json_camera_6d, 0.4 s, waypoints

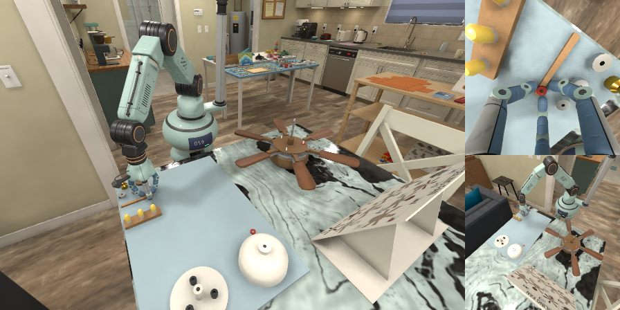R -310 141 765, 1 83 56, -51 -48 71, 24, tips 0 -19 147, 18 10 147, -18 11 147. Base. Camera 574, 0 -82 -57
{"arm": {"position": [-0.310, 0.141, 0.765], "rotation": [-0.858, 0.294, -0.421, -0.514, -0.479, 0.712], "gripper": 0.024, "thumb": [0.000, -0.019, 0.147], "index": [0.018, 0.010, 0.147], "middle": [-0.018, 0.011, 0.147]}, "base": [0.000, 0.000, 0.000]}

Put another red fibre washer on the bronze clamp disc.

{"arm": {"position": [-0.310, 0.142, 0.765], "rotation": [-0.858, 0.294, -0.422, -0.514, -0.478, 0.712], "gripper": 0.001, "thumb": [0.000, -0.015, 0.146], "index": [0.011, 0.006, 0.147], "middle": [-0.010, 0.006, 0.147]}, "base": [0.000, 0.000, 0.000]}
